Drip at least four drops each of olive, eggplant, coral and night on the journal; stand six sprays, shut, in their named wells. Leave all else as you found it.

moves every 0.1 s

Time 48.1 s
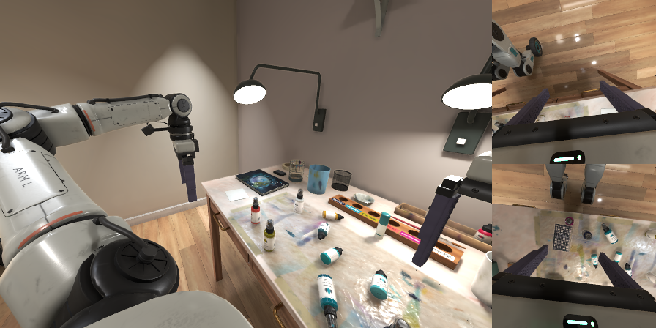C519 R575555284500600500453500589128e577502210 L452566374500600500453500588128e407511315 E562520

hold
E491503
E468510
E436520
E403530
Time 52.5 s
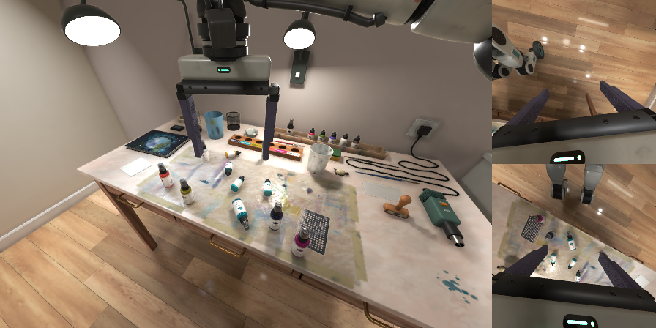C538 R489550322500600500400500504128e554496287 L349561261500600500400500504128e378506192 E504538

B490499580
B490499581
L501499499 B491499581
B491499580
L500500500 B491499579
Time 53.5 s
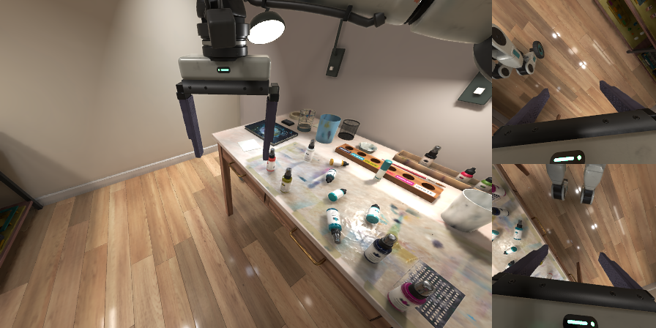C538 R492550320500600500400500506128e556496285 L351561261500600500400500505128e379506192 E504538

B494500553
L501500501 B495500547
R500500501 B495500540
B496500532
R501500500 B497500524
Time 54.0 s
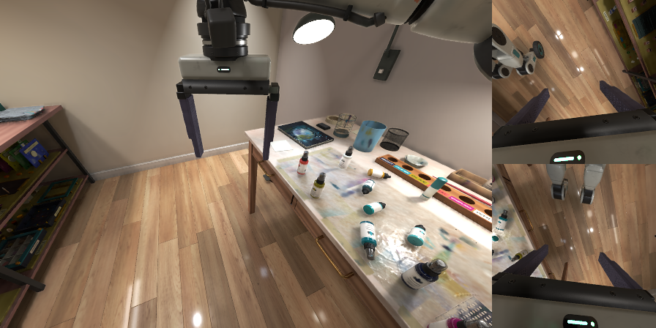C538 R491549322500600500400500506128e556496286 L350560264500600500400500506128e378505195 E504538

L500500501 B498500516
R501500500 L500500502 B499500507
R501500500 B504500505
B512500513
B523500525
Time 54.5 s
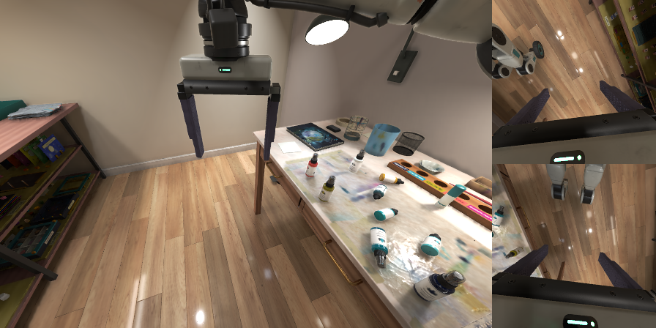C538 R492549324500600500400500506128e556496288 L351560266500600500400500506128e378505197 E504538

L500500500 B533501536
R499501501 L500500500 B542502547
B550503556
L499501500 B556503563
R499500501 B561503568
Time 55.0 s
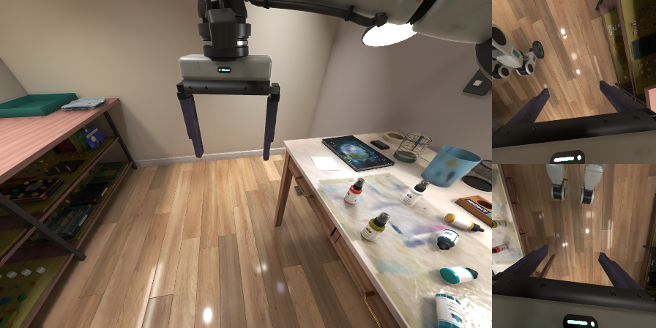C538 R490550322500600500400500505128e555497286 L350561262500600500400500505128e377506193 E504538

B564504571
B566505573
B566505573
L499500499 B563504571
B559504566
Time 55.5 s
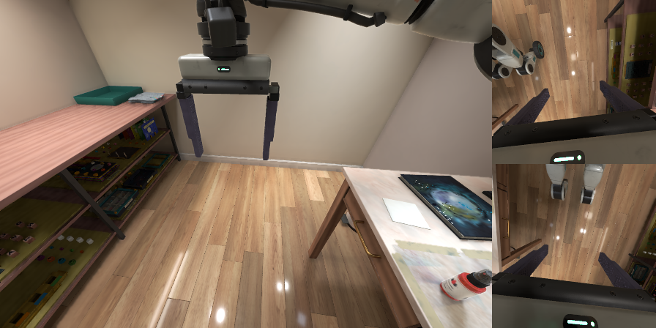C538 R487550324500600500400500504128e552497289 L347561263500600500400500504128e376506194 E504538

L500500499 B553503560
B547502552
B538502543
R501500499 B529501533
L500500500 B519500522
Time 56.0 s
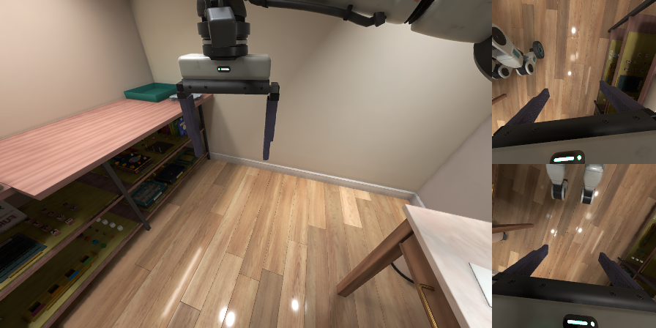C538 R491550320500600500400500505128e555497284 L350561260500600500400500505128e378506191 E504538

B509500510
R501499500 L501499501 B502500499
B500500492
R501500500 L500500500 B502500486
B504500481
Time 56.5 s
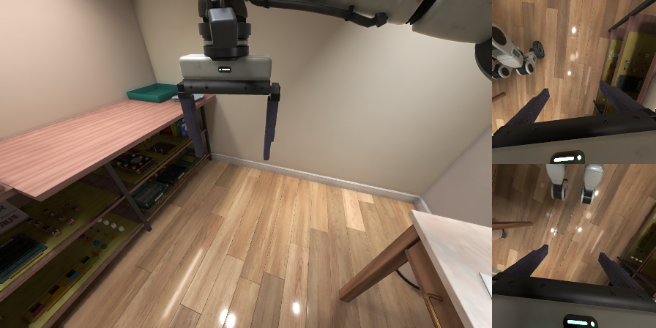C538 R494554321500600500400500507128e558501284 L352565265500600500400500507128e379510195 E504538

B505500475
B506500470
L501500501 B507500464
R501500500 B509500459
B510499453
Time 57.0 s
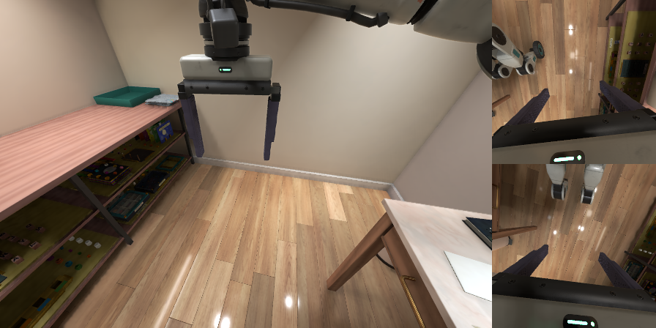C538 R496550322500600500400500509128e560497284 L353561268500600500400500508128e379506198 E504538

B510499449
B510499444
B511500440
B512500436
L500500501 B513499432
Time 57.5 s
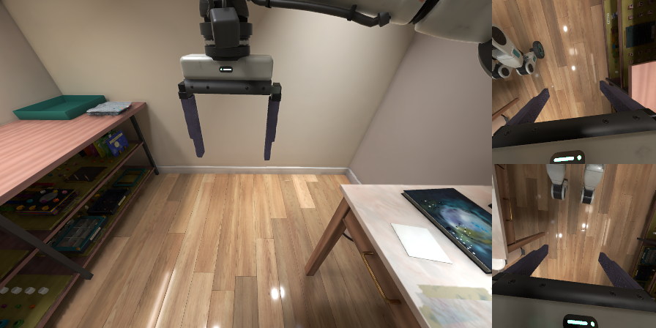C538 R496550323500600500400500510128e559496284 L353561270500600500400500510128e377506200 E504538

B514499428
B515499426
B515499423
B515499421
R501500500 B515499419
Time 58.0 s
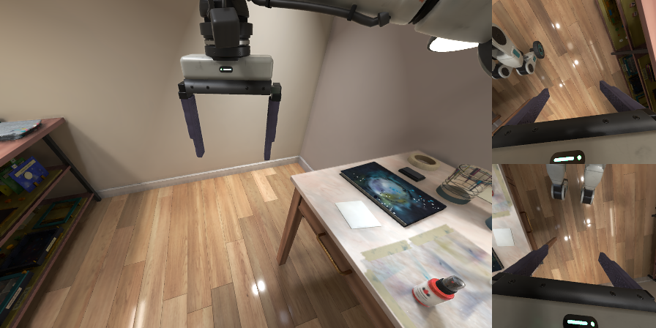C538 R495552323500600500401500510128e558499284 L351563271500600500401500510128e375508201 E504538

B516499418
B516498417
B516498416
L501499500 B516499416
B516499416
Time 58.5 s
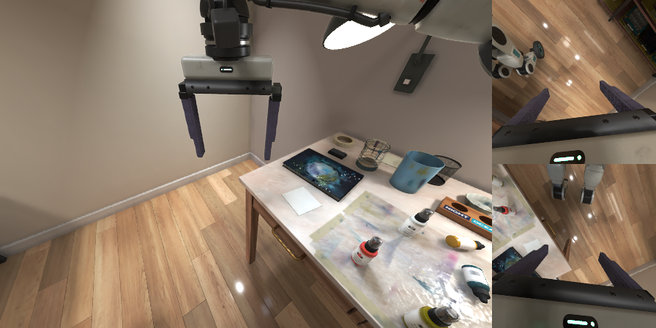C538 R502546324500600500401500514128e566493282 L357557277500600500401500513128e378502211 E504538

R500500500 B516499417
B516499418
L500500500 B516499419
B515499421
B514499424
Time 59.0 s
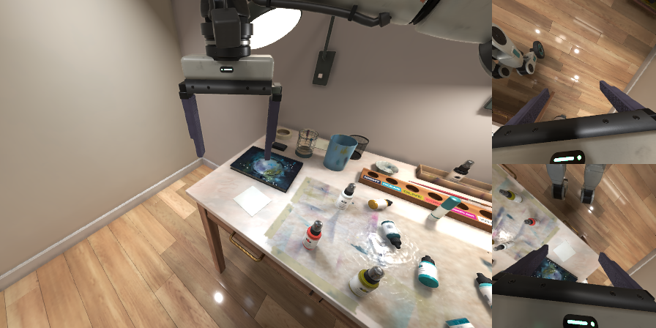C538 R499550323500600500401500510128e562496284 L355561271500600500400500510128e379506201 E504538

B514499427
B514499430
B513499433
B512499436
B511499440
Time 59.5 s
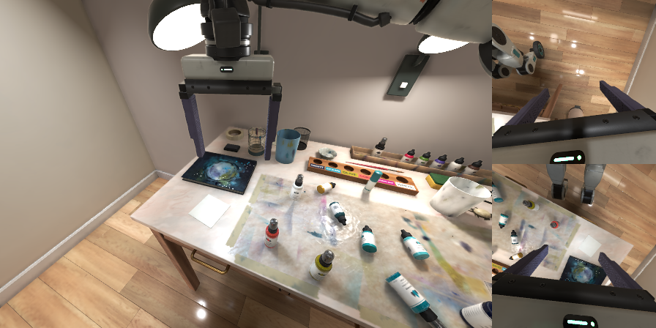C538 R493549320500600500401500511128e556495281 L349560269500600500401500510128e372505198 E504538

L500500499 B510500445
R499500500 B510500450
B509500455
B508499460
B507499466
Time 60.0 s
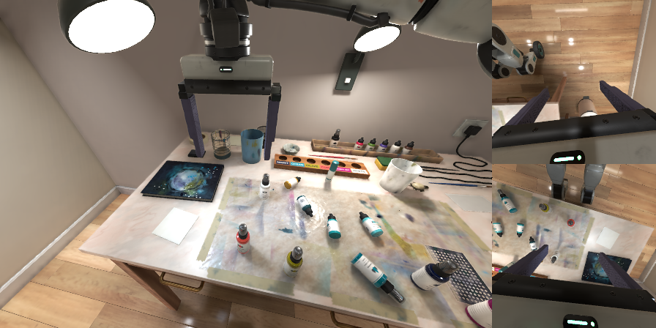C538 R497549324500600500400500509128e561495286 L354560270500600500400500509128e379505200 E504538

B505500471
L499500499 B504500477
B503500482
R499500500 B503500488
L500500499 B501500494
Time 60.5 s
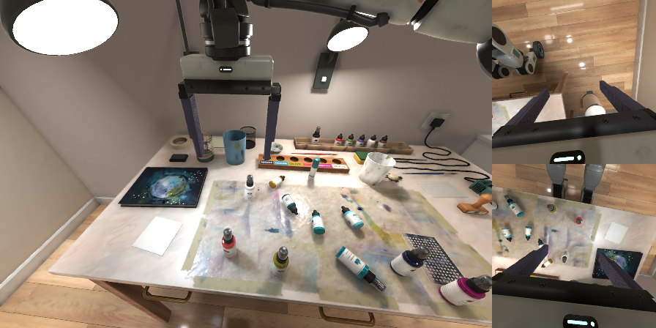C539 R493551321500600500400500508128e557498283 L351562265500600500400500507128e377507195 E504538

hold
hold
hold
R500500500
hold
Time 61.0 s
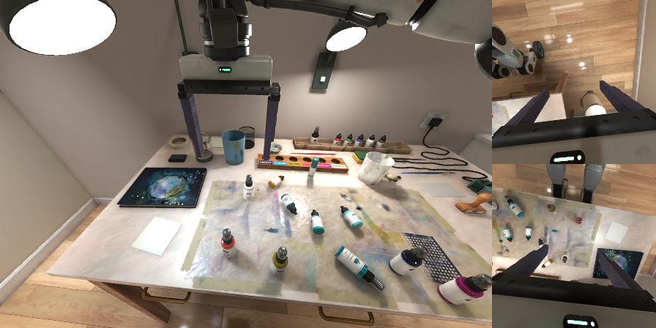C539 R493551321500600500400500507128e557498283 L351562264500600500400500507128e377507194 E504538

hold
hold
E498501
E488508
E476515
E474517
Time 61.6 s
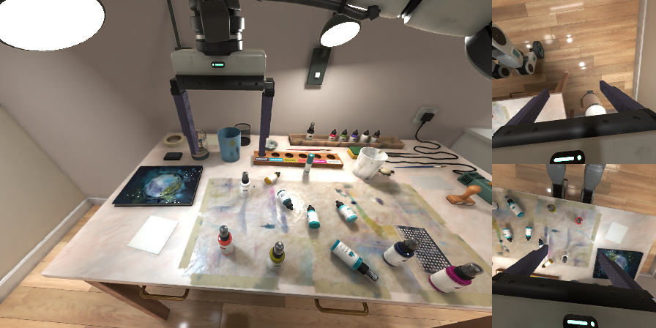C539 R490551323500600500400500504128e555498288 L350563262500600500400500504128e379507194 E502540

hold
hold
hold
hold
hold
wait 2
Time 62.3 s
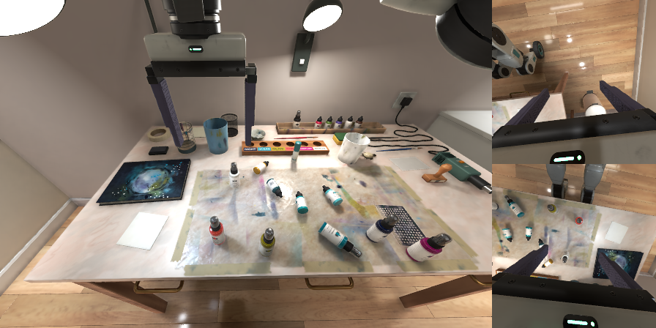C542 R483550323500600500400500496128e551497293 L348562251500600500400500496128e382507185 E498542

R502502498500502501460 L500500500500523500460
R504505496499505502460 L500500500500546500460
R506508494498510504460 L500500500500554500460
R509511492498513506500 L500500500500555500500e498504500
R512513490497515507460 L500500500500555500460e500500500
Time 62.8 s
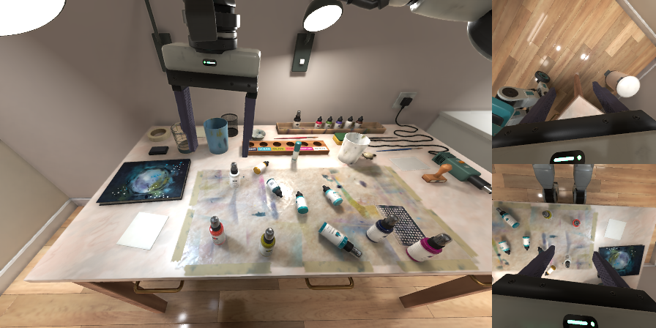C542 R487555319493600498401493513088e559497294 L348562251500600500432500574088e380512184 E498542

R513513489497516507474 L500499500500555501460e502497499
R512513489497517507500 L500500500500555501460e500500500
R512513489496517507500 L501500500500551500460e501497500
R512514489496516507500 L505501504501534500463
R512514489495516507500 L510502509502516500500e501499500
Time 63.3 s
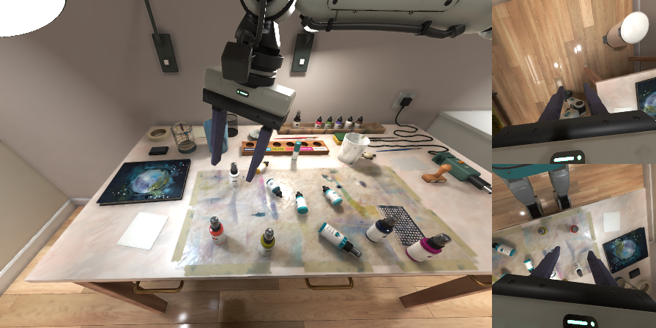C542 R493563313478598497412482544070e578500293 L350562252500600501509499600048e380511184 E498542

R512514489494516507500 L518504517503511500500
R512513489494515506500 L526504524504514499500
R512513489494515506500 L530505529506517499500
R512514489493516506500 L532506530506517499500
R513513489493516507500e528508489 L533506530506517499500
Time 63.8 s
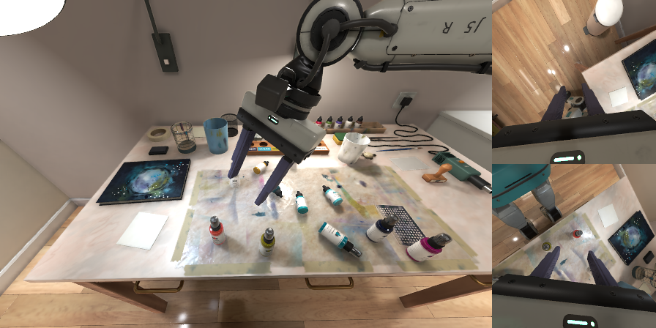C542 R500570307465593494432479570070e594505290 L365564266503600510537490593041e377514187 E498542

R513513489493515507500 L532506530506518499500
R512513489493515506500 L532505530506518499500
R512514490492515506500 L533505530506517499500
R512513489491514506500 L533505530507517500500
R513513489490514506500 L532505530508517501500
